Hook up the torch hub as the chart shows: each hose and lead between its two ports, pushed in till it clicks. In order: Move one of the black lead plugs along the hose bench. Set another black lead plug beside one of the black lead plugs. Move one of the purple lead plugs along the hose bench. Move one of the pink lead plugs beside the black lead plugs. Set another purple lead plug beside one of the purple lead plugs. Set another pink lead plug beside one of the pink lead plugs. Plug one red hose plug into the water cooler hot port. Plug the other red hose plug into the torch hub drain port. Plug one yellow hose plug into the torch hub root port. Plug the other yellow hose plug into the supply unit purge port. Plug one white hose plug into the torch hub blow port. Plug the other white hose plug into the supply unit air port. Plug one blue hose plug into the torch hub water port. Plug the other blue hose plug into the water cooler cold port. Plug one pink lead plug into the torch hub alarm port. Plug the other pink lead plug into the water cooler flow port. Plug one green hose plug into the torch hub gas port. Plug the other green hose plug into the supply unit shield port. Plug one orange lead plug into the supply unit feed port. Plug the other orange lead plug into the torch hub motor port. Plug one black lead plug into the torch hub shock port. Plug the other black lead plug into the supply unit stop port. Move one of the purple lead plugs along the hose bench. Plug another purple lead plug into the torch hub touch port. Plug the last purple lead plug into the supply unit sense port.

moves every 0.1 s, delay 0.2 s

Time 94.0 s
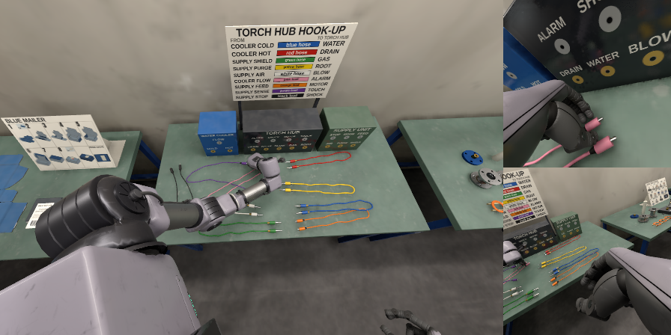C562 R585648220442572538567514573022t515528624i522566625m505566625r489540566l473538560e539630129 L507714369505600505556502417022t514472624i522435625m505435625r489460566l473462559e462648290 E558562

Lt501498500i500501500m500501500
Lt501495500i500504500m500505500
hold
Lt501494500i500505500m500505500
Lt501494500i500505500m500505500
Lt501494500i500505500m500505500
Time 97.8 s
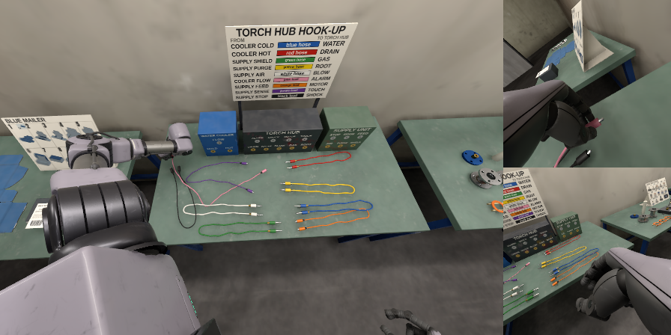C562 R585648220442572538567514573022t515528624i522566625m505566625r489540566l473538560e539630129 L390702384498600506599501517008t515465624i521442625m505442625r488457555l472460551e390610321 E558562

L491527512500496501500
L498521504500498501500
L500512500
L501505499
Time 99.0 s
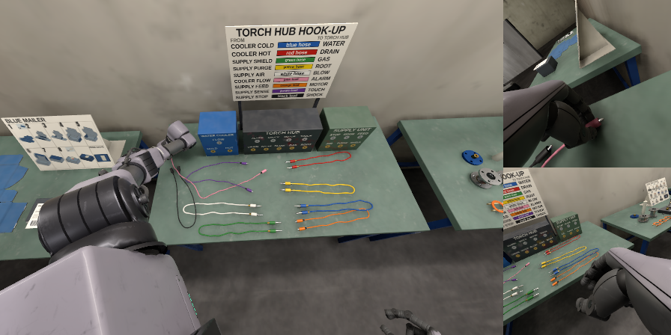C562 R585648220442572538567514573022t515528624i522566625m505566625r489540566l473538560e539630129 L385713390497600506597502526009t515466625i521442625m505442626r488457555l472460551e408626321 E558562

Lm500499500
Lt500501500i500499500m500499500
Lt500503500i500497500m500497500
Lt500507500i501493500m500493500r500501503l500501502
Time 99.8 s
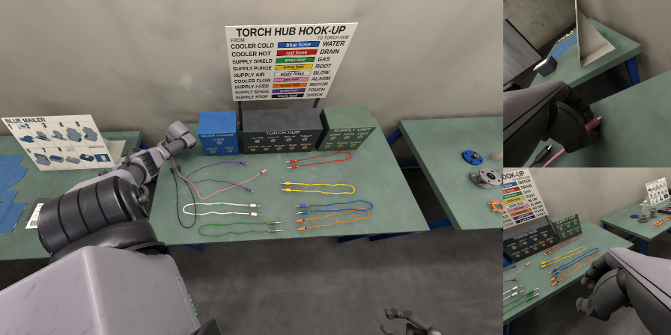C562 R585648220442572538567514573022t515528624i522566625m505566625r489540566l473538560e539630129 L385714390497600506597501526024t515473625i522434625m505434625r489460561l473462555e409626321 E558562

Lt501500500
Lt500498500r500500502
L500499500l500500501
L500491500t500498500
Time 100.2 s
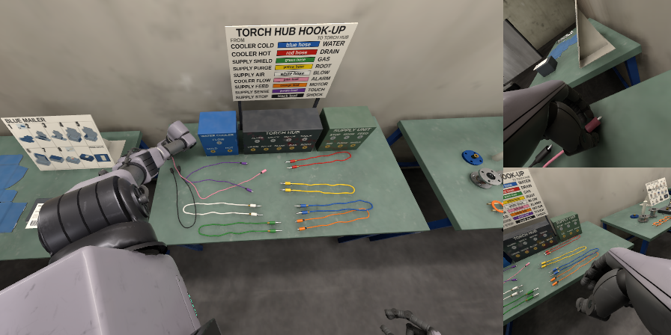C562 R585648220442572538567514573022t515528624i522566625m505566625r489540566l473538560e539630129 L385714390497600506597501526024t515474624i522434625m505434625r489460566l473462559e409626321 E558562

L500481499
L500478496
L502481493
L502489494
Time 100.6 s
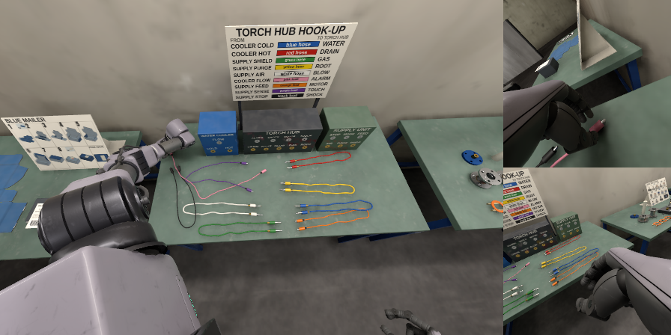C562 R585648220442572538566514573022t515528624i522566625m505566625r489540566l473538560e539630129 L385707389496600507597502526022t515472624i522435625m505434625r489460566l473462559e400620321 E558562

L501496497
hold
hold
L502490500
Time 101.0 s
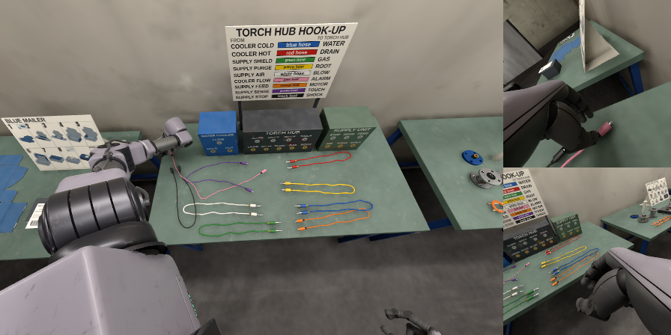C562 R585648220442572538567514573022t515528624i522566625m505566625r489540566l473538560e539630129 L385705388497600507597502526022t515472624i522435625m505434625r489460566l473462559e395616321 E558562

L506480498500502500500
L517474493500506500500
L529476484500511500500
L536484474499514500500
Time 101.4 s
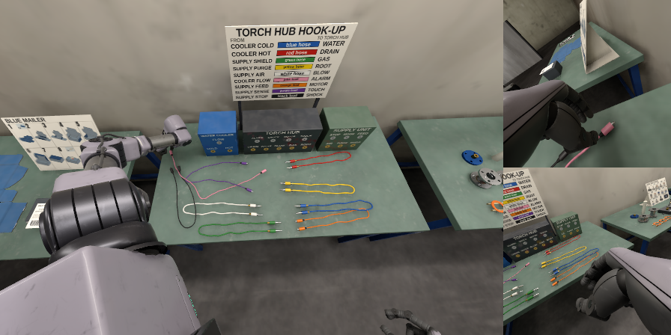C562 R585648220442572538566514573022t515528624i522566625m505566625r489540566l473538560e539630129 L389698387497600507598502522022t515472624i522435625m505434625r489460566l473462559e390606324 E558562

L538491466498516500500
L537496468499516499500
L537498473499518499500
L538499481499520499500
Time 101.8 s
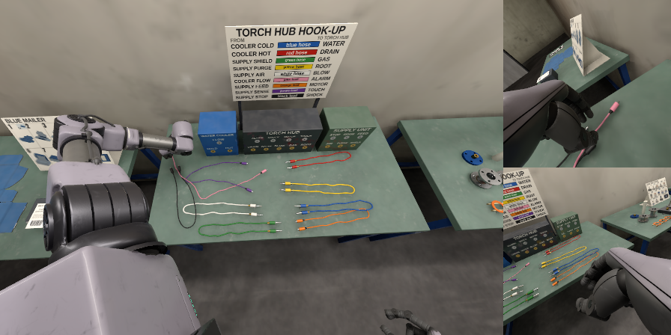C562 R585648220442572538566514573022t515528624i522566625m505566625r489540566l473538560e539630129 L404693375498600508600502500022t515472624i522435625m505434625r489460566l473462559e385593327 E558562

L538499489499521500500
L537499496500522500500
L535500500500522500500
L533500501500522499500
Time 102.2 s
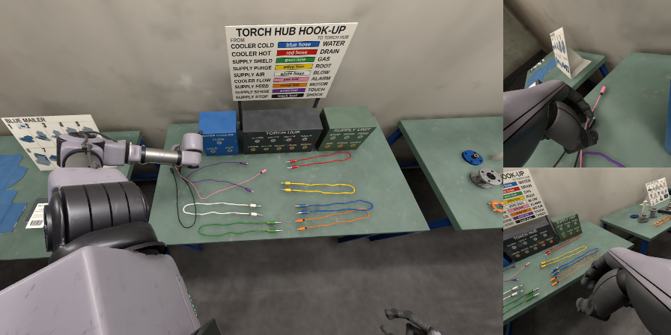C562 R585648220442572538567514573022t515529624i522566625m505566625r489540566l473538560e539630129 L421692369500600507594502467022t515472624i522435625m505434625r489460566l473462559e384607317 E558562

L533500501501523499500
L532500499501523500500
L532501496501523500500
L531501492500523499500
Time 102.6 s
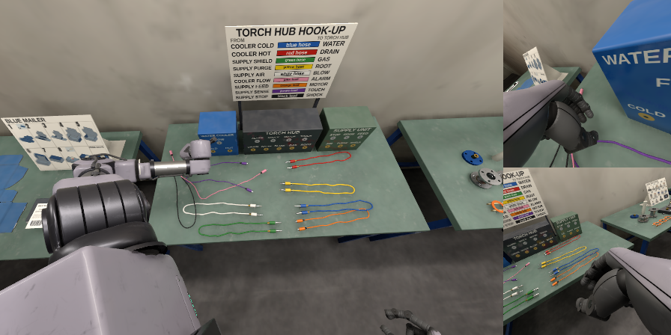C562 R585648220442572538567514573022t515528624i522566625m505566625r489540566l473538560e539630129 L435692369502600506578502438022t515472624i522435625m505434625r489460566l473462559e387620308 E558562

L530501489500522499500
L530501487501522500500
L531501485501523500500
L530501483500522499500
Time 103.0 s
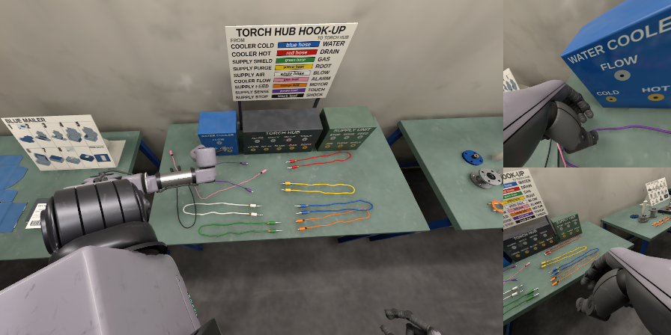C562 R585648220442572538567514573022t515528624i522566625m505566625r489540566l473538560e539630129 L446692365504600505557502418022t515472624i522435625m505434625r489460566l473462559e391629298 E558562

L529501483500522499500
L530502482500522499500
L531502481500522499500
L531502482500521500500
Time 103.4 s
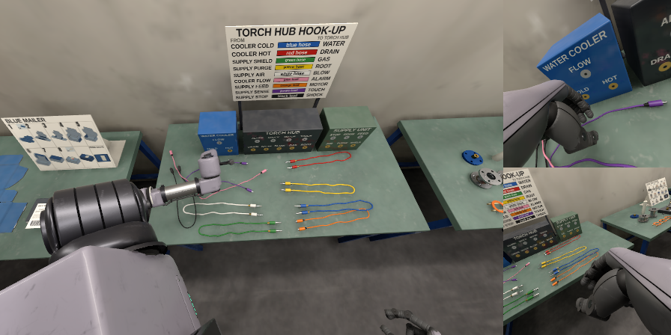C562 R585648220442572538567514573022t515528624i522566625m505566625r489540566l473538560e539630129 L460693358506600504527502404022t515472624i522435625m505434625r489460566l473462559e394635288 E558562

L531502481500521500500
L533503480500521499500
L533505478500520499500
L534507478500520499500
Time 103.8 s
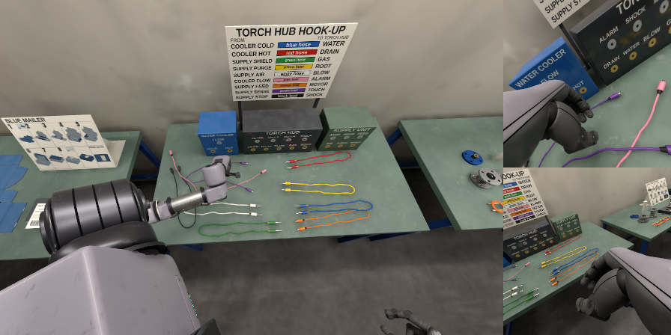C562 R585648220442572538567514573022t515529624i522566625m505566625r489540566l473538560e539630129 L475694349507600502493502400022t515472624i522435625m505434625r489460566l473462559e401641278 E558562

L533510478499519500500
L530515480499517500500
L525519483500513499500
L515519489500509499500
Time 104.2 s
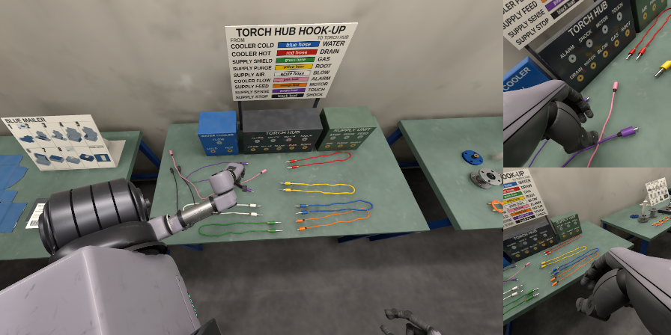C562 R585648220442572538567514573022t515529624i522566625m505566625r489540566l473538560e539630129 L487698341506600499470501405022t515472624i522435625m505434625r489460566l473462559e411647267 E558562

L507516494500506499500
L501509499
L500504500500501500500
hold
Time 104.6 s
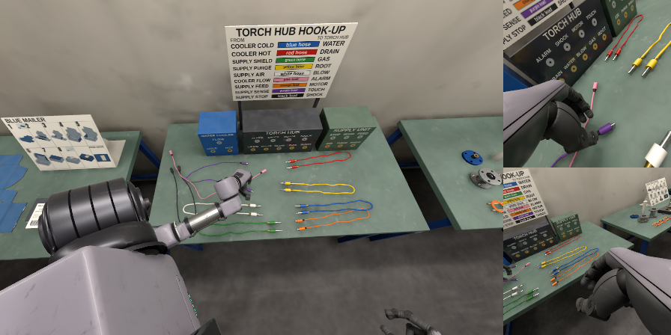C562 R585648220442572538567514573022t515528624i522566625m505566625r489540566l473538560e539630129 L491705338507600499460502408022t515472624i522435625m505434625r489460566l473462559e415648264 E558562

hold
L502506500500501500500
L504513499500503500500
L506517498500504500500
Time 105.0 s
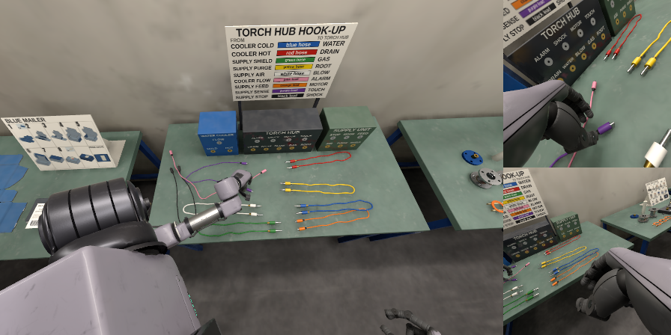C562 R585648220442572538567514573022t515529624i522566625m505566625r489540566l473538560e539630129 L492707338507600499459502409022t515472624i522435625m505434625r489460566l473462559e415648264 E558562

L505517498500504500500
L503514499
L501511500
hold
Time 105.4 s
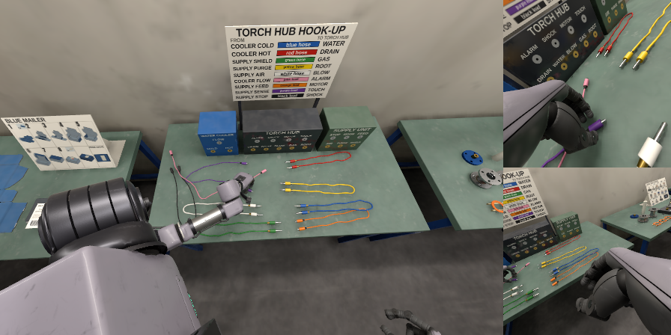C562 R585648220442572538567514573022t515528624i522566625m505566625r489540566l473538560e539630129 L493713337507600499455502411022t515472624i522435625m505434625r489460566l473462559e418649264 E558562

hold
Lt500497500i500501500m500501500
Lt501492498i500503499m500504499r500500498l500500498
Lt501485496i499507498m500507498r500500497
Lt503474490i499512496m500512495r500500497l500500497
Lt504471486i499515494m500514493r500500497
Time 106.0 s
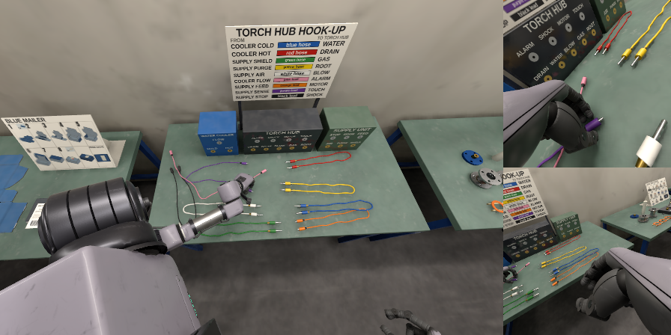C562 R585648220442572538567514573022t515528624i522566625m505566625r489540566l473538560e539630129 L494714337507600499455502411012t515465623i522438624m505438624r489460564l473462558e418649264 E558562

Li499515494r500500497l500500498
Lt502481492i499513496m500511495l500500498
Lt502485495i499511497m500509497r500500497l500500498
Lt502485494l500500498
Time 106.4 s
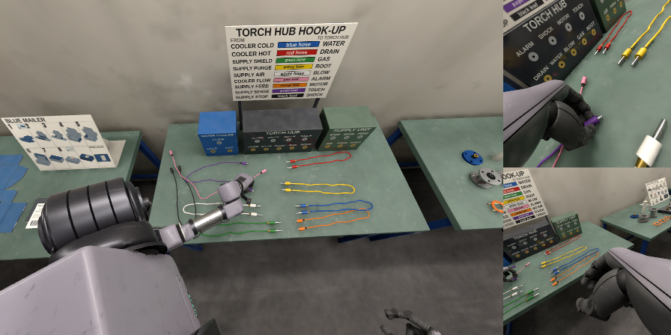C562 R585648220442572538567514573022t515529624i522566625m505566625r489540566l473538560e539630129 L494714337507600499455502411007t516461621i522439624m505439623r489460561l473462556e418649264 E558562

L499501500r500499497l500499498
Lt502480492i499513496m500511495l500499498
L500499500t502483494i499512497m500510496r500499498l500499498
L500491501t502485495i499510497m500509497r500499499
